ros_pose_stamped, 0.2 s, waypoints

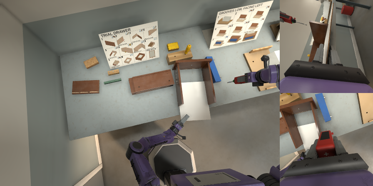R 594 -316 1178, 21 -2 -98, -7 -100 1, 46. L 444 -57 832, 63 -78 0, 1 0 -100, 22. Base. Camera 375 290 2008, 24 -1 -97, -11 -99 -1
right_pose: {position: {x: 0.5944, y: -0.3157, z: 1.1783}, orientation: {x: 0.994, y: -0.036, z: 0.107, w: 0.007}}
right_gripper: {position: 0.0462}
left_pose: {position: {x: 0.4442, y: -0.0567, z: 0.8323}, orientation: {x: -0.233, y: 0.666, z: -0.667, w: 0.239}}
left_gripper: {position: 0.0220}
base: {forward: 0.0000, left: 0.0000, turn_left: 0.000}

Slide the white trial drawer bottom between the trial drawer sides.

right_pose: {position: {x: 0.5940, y: -0.3154, z: 1.1796}, orientation: {x: 0.994, y: -0.036, z: 0.108, w: 0.008}}
right_gripper: {position: 0.0363}
left_pose: {position: {x: 0.4334, y: -0.0556, z: 0.8321}, orientation: {x: -0.233, y: 0.666, z: -0.667, w: 0.239}}
base: {forward: -0.0001, left: 0.0000, turn_left: 0.000}
